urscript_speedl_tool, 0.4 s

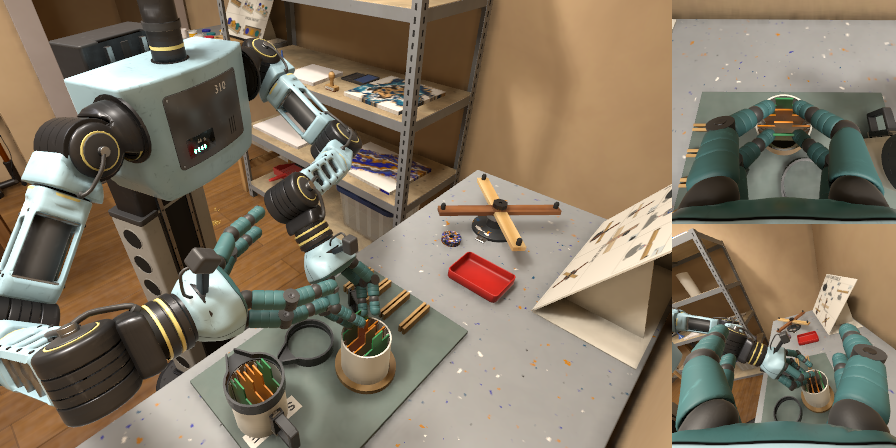R -64 328 363, 70 7 71, 67 28 -69, 112, tips 19 -66 131, 19 66 131, -19 66 131, -19 -66 131. L 31 525 446, 49 71 -50, -72 0 -70, 17, tips 19 17 131, 19 -17 131, -19 -18 131, -19 17 131. Base. Camera 663, -1 60 80, 100 2 0

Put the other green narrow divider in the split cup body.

speedl(in_tool([0.000, 0.000, 0.000, 0.00, 0.00, 0.00]), a=5) # right
rq_move(0) # right
set_thumb([0.000, 0.000, 0.000]) # right
set_index([0.000, 0.000, 0.000]) # right
set_middle([0.000, 0.000, 0.000]) # right
set_ring([0.000, 0.000, 0.000]) # right
speedl(in_tool([-0.008, 0.000, 0.011, 0.00, 0.00, 0.00]), a=5) # left
rq_move(159) # left
set_thumb([0.000, 0.020, 0.000]) # left
set_index([0.000, -0.019, 0.000]) # left
set_middle([0.000, -0.038, 0.005]) # left
set_ring([0.000, 0.040, 0.006]) # left
set_base([0.000, 0.000, 0.000])
